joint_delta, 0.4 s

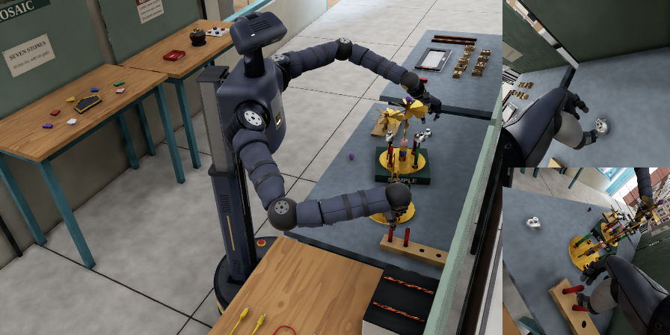R joints 54 53 -48 81 103 -85 -83, 542 -297 106, 14 2 -99, -16 99 0, 22, tips 14 28 124, 24 66 126, 7 66 125, -10 40 66, -22 39 59. L joints 90 50 -108 74 59 -54 70, 676 401 80, 0 0 -100, -87 -49 0, 23, tips 15 -21 125, 15 -73 126, 7 -44 74, -10 -41 66, -21 -40 59. Torso joints 724. Base. Camera 503 -1385 1103, -28 76 -58, 96 27 -11

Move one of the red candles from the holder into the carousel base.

R487496498496494512491501t500500500i500500500m500501500r500500500l500500500 L500499500499500500500501t500499500i500500500m500500499r500500500l500500500 B500500500
